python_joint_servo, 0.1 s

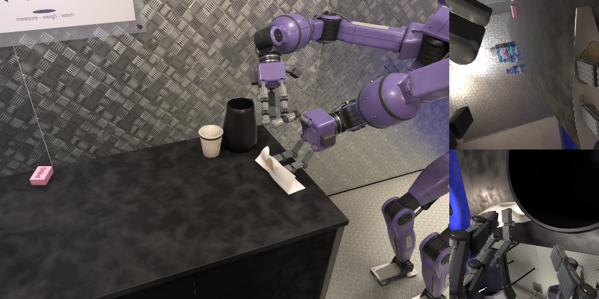R joints 103 76 -59 82 119 -69 50, 710 -166 980, 16 60 -78, -35 -71 -61, 78. L joints 142 36 -124 103 19 -77 -137, 773 -43 979, 99 0 -17, -17 0 -99, 128. Torso joints 334. Camera 1194 672 1536, -30 -77 -57, -93 36 1
right.servo_j([1.801, 1.324, -1.026, 1.424, 2.075, -1.209, 0.881])
right.gripper.move(0.078)
left.servo_j([2.481, 0.632, -2.169, 1.791, 0.327, -1.346, -2.384])
left.gripper.move(0.128)
torso.move(0.334)

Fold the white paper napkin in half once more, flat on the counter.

right.servo_j([1.704, 1.455, -1.054, 1.606, 2.065, -1.010, 0.975])
right.gripper.move(0.118)
left.servo_j([2.484, 0.633, -2.168, 1.793, 0.329, -1.348, -2.385])
